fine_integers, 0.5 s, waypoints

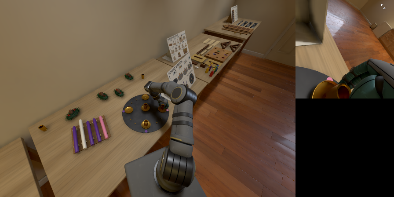R 480 -187 63, 1 1 -100, -62 -79 -1, 25, tips 14 20 104, 18 57 105, 4 57 105. Base. Head -22 48. Camera 14 129 764, 62 -25 -74, -37 -93 0
47978,-18714,6282,-29612,10254,-72,2458,1357,1992,10434,1804,5688,10496,364,5733,10452,0,0,0,-3833,8369

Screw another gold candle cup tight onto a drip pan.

47822,-18599,6283,-29362,11018,18,3240,1399,1501,10452,1839,6229,10504,363,6219,10439,-1,4,0,-3828,8369
